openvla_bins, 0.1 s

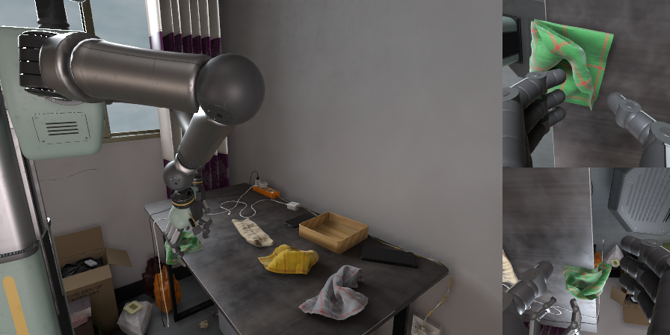R -176 215 810, 2 84 54, -82 32 -47, 71, tips 0 -45 145, 23 44 147, 0 44 146, -23 44 147. L -222 208 1047, -7 98 16, 84 -3 55, 44, tips 0 32 145, 23 -29 147, 0 -30 147, -23 -30 147. Base. Camera 1255, -4 -97 -23

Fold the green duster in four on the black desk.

128 128 128 128 128 128 145 128 128 128 128 128 128 128 128 128 128 128 128 128 128 128 128 128 128 89 128 128 128 128 128 128 128 128 128 128 128 128 128 128 128
